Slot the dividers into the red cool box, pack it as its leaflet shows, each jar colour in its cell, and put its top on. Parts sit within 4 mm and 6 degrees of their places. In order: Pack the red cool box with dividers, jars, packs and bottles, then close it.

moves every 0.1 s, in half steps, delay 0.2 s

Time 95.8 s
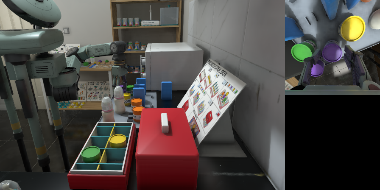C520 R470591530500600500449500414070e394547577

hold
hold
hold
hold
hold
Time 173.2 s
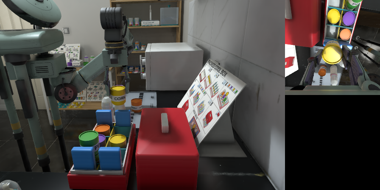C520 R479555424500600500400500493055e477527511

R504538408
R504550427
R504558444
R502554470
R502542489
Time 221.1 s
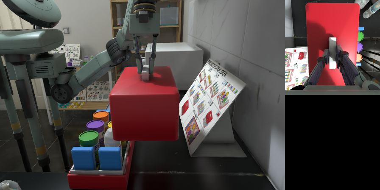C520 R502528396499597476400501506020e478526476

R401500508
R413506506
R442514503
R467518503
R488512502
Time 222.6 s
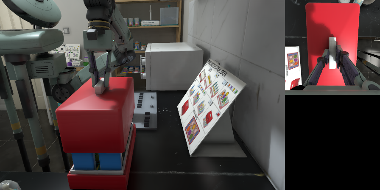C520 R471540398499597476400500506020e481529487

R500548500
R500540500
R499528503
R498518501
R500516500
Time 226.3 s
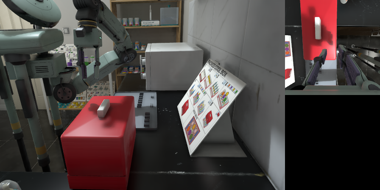C520 R457537421498597476400500506034e482531505

done
